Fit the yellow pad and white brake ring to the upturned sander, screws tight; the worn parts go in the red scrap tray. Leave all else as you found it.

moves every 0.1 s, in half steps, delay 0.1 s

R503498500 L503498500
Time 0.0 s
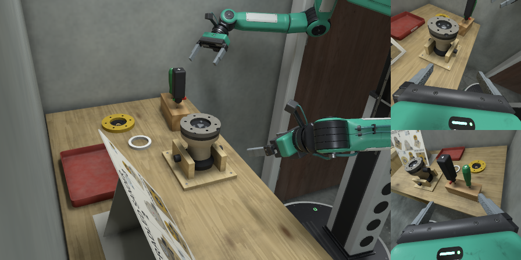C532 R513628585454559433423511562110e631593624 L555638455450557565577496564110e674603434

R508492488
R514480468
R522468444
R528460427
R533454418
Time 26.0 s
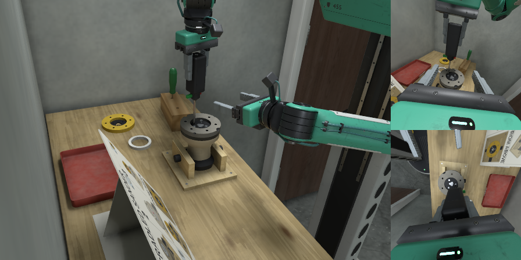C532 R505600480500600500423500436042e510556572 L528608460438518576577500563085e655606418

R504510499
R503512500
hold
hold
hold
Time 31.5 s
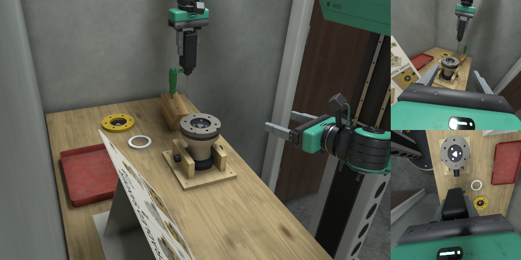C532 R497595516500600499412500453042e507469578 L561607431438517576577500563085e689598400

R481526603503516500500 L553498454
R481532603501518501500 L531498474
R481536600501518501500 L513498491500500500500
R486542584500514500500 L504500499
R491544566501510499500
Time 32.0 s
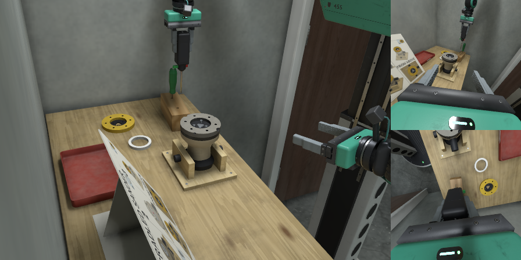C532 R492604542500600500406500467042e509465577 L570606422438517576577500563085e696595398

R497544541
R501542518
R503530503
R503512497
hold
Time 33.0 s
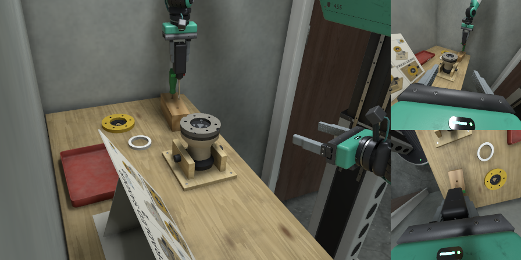C532 R490614549500600500405500469042e508472579 L570606422438517576577500563085e696595398

R502508490 L504498499
R503522497
R501514501
hold
R504494499501500501500
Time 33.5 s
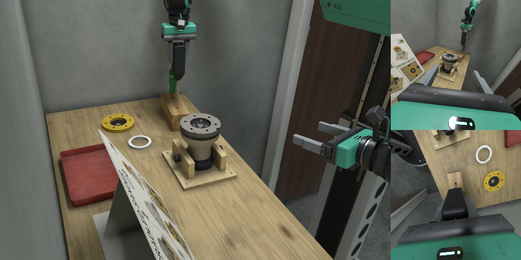C532 R489616547500600499405500469042e507475581 L570606422438517576577500563085e696595398

hold
hold
R503500500
R504514502
R504528502
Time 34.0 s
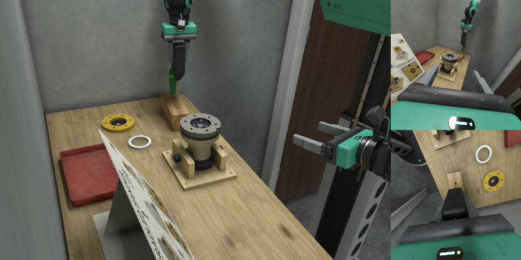C532 R490616547500600500405500469042e507476581 L570606422438517576577500563085e696595398

R504532502499500499500
R503532500
R503536497500500500500
R504544499
R504552499
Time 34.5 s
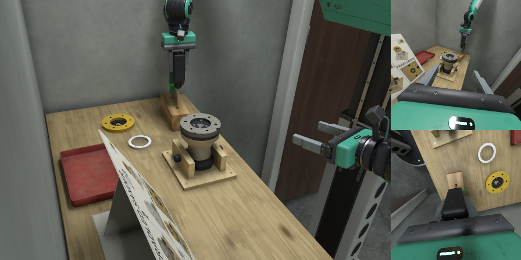C532 R490626547500600500405500469042e506488584 L570606422438517576577500563085e696595398

R503558500
R504548499
R504532499500500500530
R504512499
hold
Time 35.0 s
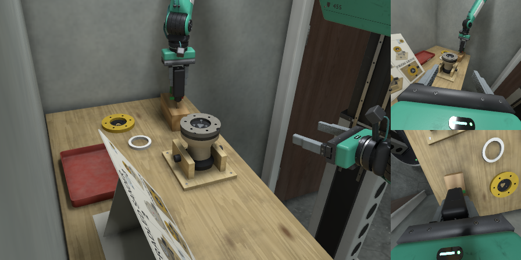C532 R490638547500600500405500470057e506500586 L570606422438517576577500563085e696595398

R503498500
hold
hold
hold
hold
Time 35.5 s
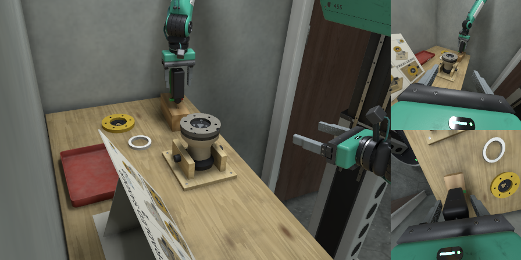C532 R490639547500600500405500470072e506500586 L570606422438517576577500563085e696595398

hold
R503468500
R503438500
R501416499
R504414496500498500500e501408477
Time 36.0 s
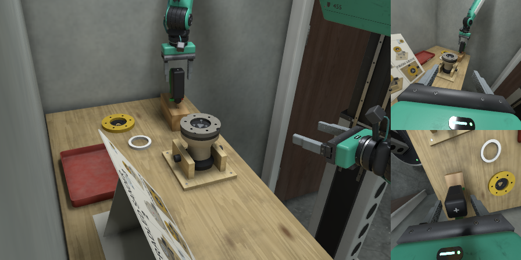C532 R490628547500600500405500469072e506489584 L570606422438517576577500563085e696595398

R508426488499490499500
R511444476499480499468
R511464462496464498500
R513480458494450497500
R516490458493442496500
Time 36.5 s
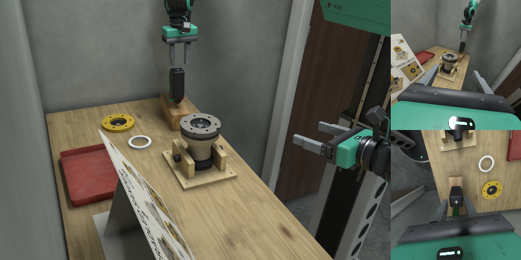C532 R492616540502600498415500447040e506477580 L570606422438517576577500563085e696595398

R516494461493438496500
R517496462495438494500
R517496462495438494500
R517496462496438493500
R515496464496438493500
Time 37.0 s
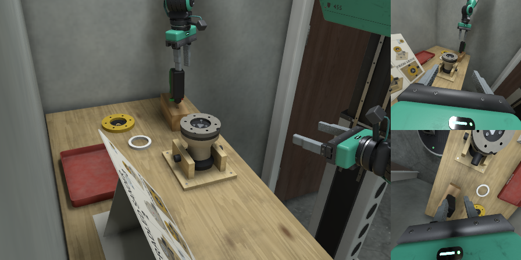C532 R495615530508600496456500410040e503480579 L570606422438517576577500563085e696595398

R515498464497436491500
R515498464499436493500e491536505
R514500465499438493500e493544507
R514500465499438493500
R517500465500438492500
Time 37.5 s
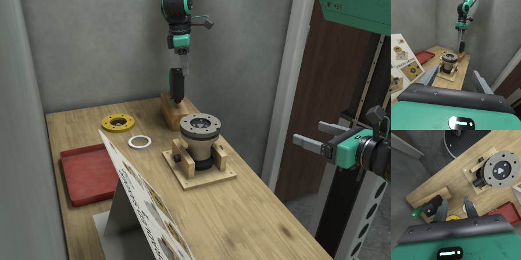C532 R498615521516599502512500401040e502491580 L570606422438517576577500563085e696595398

R515500467502438493500
R513500466502438493500
R513500466503438494500
R513500466503438494500
R513502466504438496500
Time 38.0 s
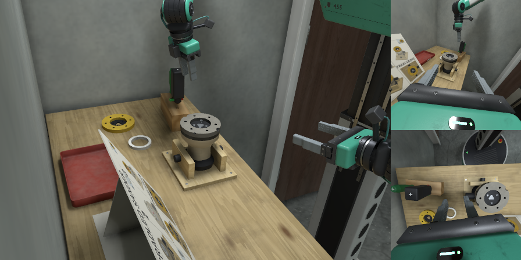C532 R501615513518598513558500419040e506513586 L570606422438517576577500563085e696595398

R511502465506436495500
R511502465507436496500
R510502466506438497500
R510502466507438499500
R511502468507438499500
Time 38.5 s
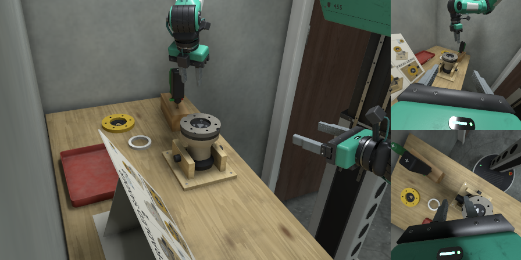C532 R503616504509596527595500468040e510545579 L570606422438517576577500563085e696595398

R510502466507438499500
R507502466507438499500
R507502466507438502500
R507502466507438502500
R508504465507438502500
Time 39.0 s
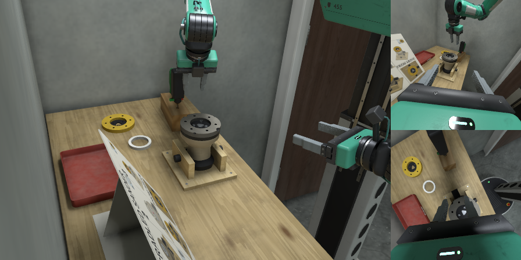C532 R504617495491594534597500524040e508556569 L570606422438517576577500563085e696595398

R507504463506438503500
R507504463506438503500
R506504462506438503500
R506506462505438506500
R507506461504438507500
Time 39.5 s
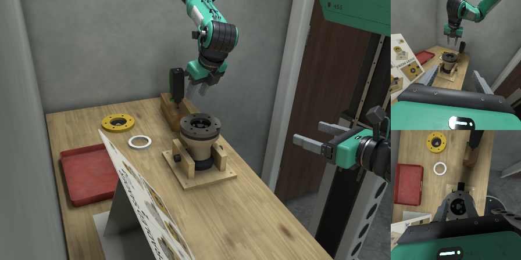C532 R505618486472591530573500568040e505561562 L570606422438517576577500563085e696595398

R507508461503438506500
R509510459503438506500
R510512458503440506500
R511520457501446504500
R510530458500456506500
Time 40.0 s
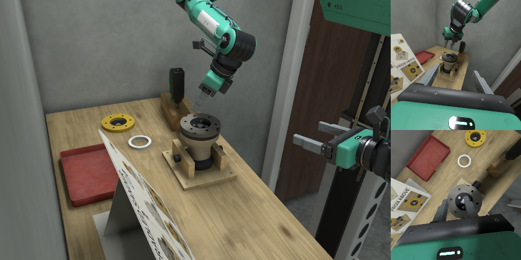C532 R507622474454588511522500598040e502563556 L570606422438517576577500563085e696595398

R508540473500474503500
R506542489
R504526499
R501508501499500501500
hold
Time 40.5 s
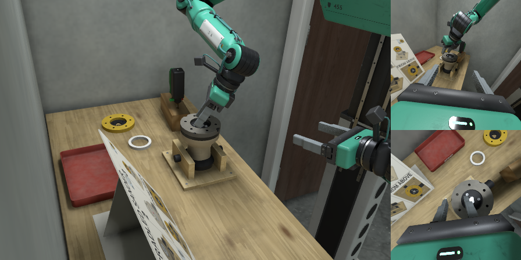C532 R507630470452588505511500599040e503565554 L570606422438517576577500563085e696595398

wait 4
R501500501
hold
hold
hold
R501518499
R501536499
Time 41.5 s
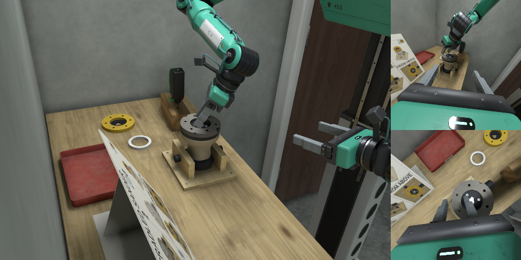C532 R507630470452587505511500599040e504565554 L570606422438517576577500563085e696595398

R501540499
R503530500
R503516500
R503504500
hold
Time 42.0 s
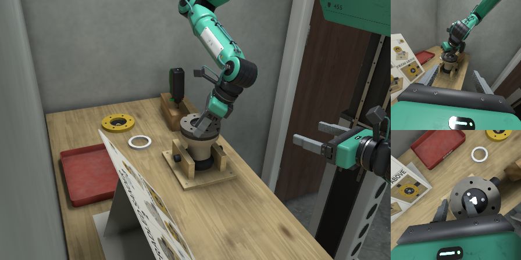C532 R507638470452587505511500599040e505568553 L570606422438517576577500563085e696595398

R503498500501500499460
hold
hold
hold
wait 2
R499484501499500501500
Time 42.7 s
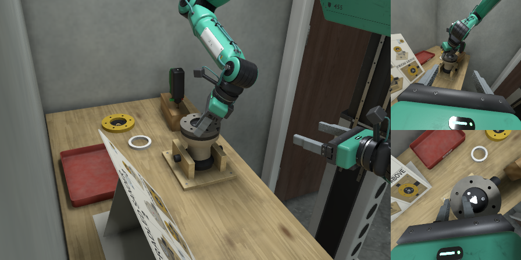C532 R507638470452588506511499599030e505568553 L570606422438517576577500563085e696595398

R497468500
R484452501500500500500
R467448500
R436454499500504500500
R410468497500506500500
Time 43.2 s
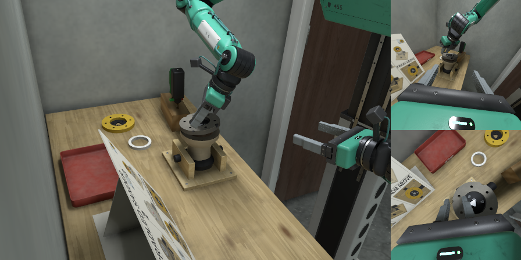C532 R502628470452588505511500599031e501562555 L570606422438517576577500563085e696595398

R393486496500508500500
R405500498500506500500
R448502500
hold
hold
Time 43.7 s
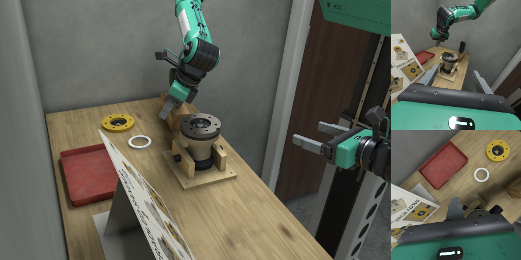C532 R481626469453588508516500599000e498557555 L570606422438517576577500563085e696595398

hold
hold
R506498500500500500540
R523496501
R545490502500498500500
